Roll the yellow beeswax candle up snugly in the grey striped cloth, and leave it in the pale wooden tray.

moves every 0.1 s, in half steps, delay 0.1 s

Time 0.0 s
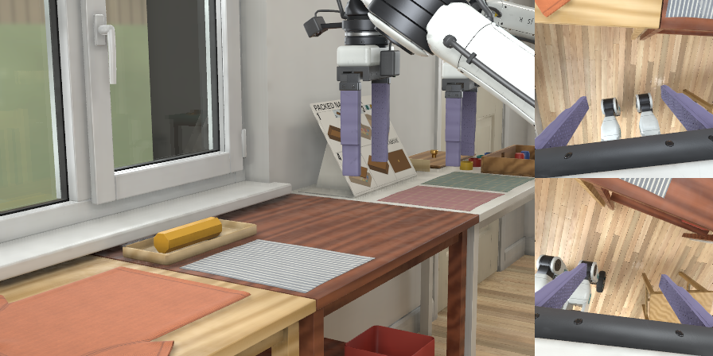C511 R586562606500600500540500592128e657513619 L536554537500600500540500592128e541499463

hold
B503500499
B511500496
B523500491
B534500487
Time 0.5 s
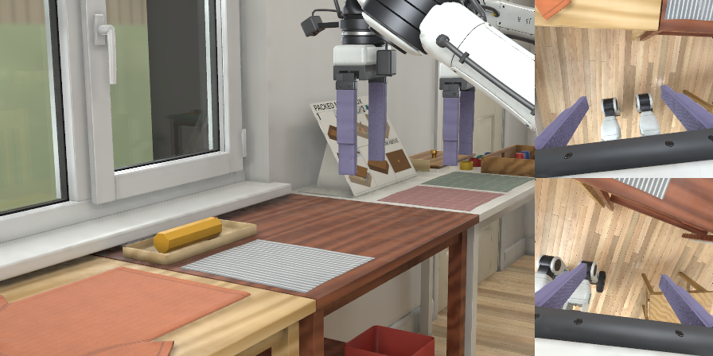C511 R584562607500600500541500591128e656513620 L533554539500600500541500591128e539499464

B544499483
B552499480
B557499478
B561499476
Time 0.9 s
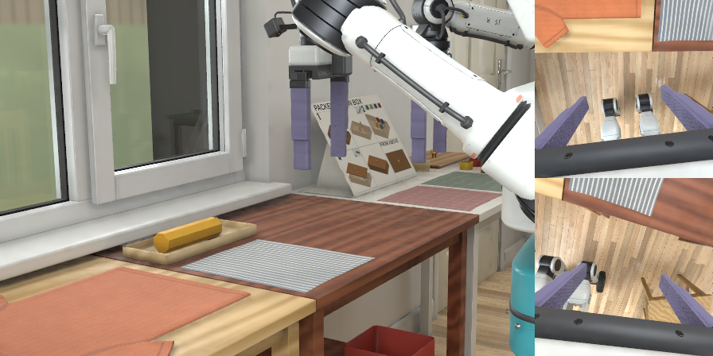C511 R572562619500600500546500589128e646513626 L517554553500600500546500589128e521499477

B564498475
B564498475
B562499476
B558499478
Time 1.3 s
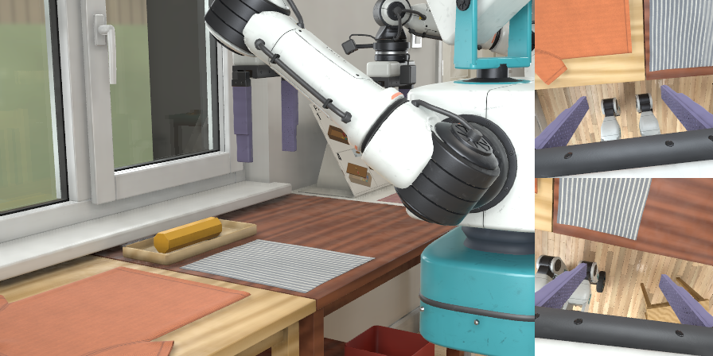C511 R556562636500600500553500585128e631513637 L497554575500600500552500585128e495499498

B552499480
B544499483
B535499486
B525500490
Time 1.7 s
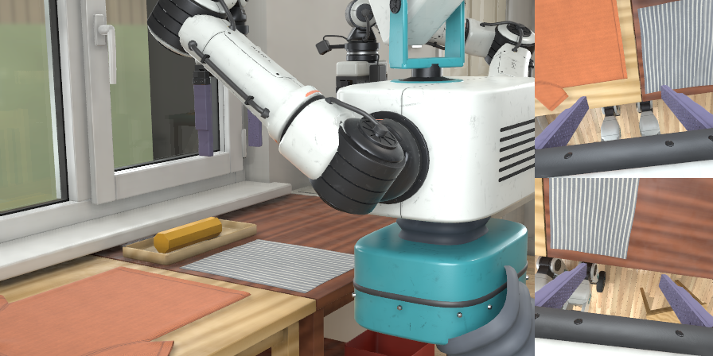C511 R545563649500600500557500582128e619513647 L482554592500600500557500582128e474499517

B514500494
hold
hold
hold
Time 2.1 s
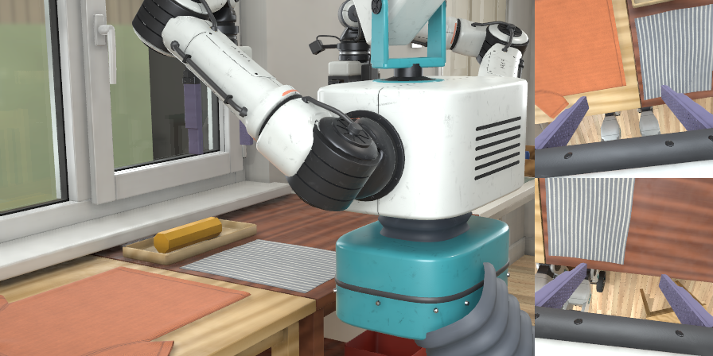C511 R543562653500600500559500581128e616513650 L479554597500600500559500581128e468499523

hold
hold
hold
R469512507499516504493e481502508 L508516493500516500490
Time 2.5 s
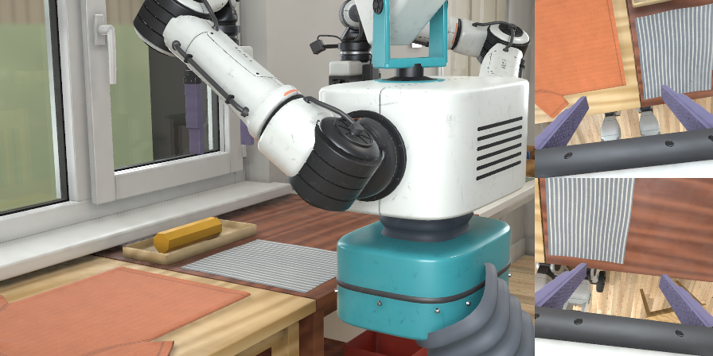C511 R543562653500600500559500581128e616513650 L479554596500600500558500581128e468499523

R439526513499532507487e462500513 L515534487500532500481
R428532517499536507500e453500514 L517540485500536500500
R428530517498536509493e456500511 L518538484500536500471
R430530519498536509500 L518538484500536500500
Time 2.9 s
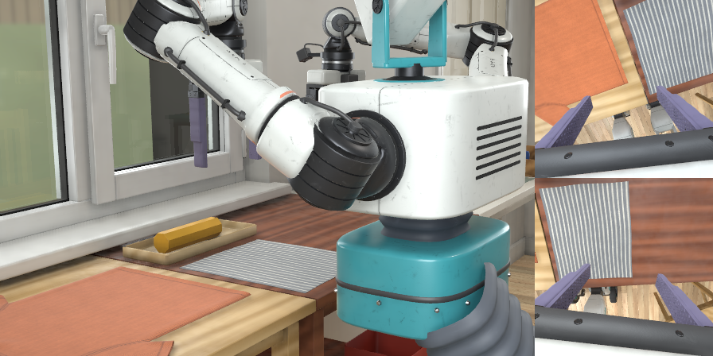C511 R530568656496600500575503566109e609513653 L482561594500600500575500566102e465501521

R430530519500536510494 L517538485498536499491
R428528517500536510500 L517538485498536499500
R429528516500536510493 L518538484500536500491
R429530516500536510500 L518538484500536500500
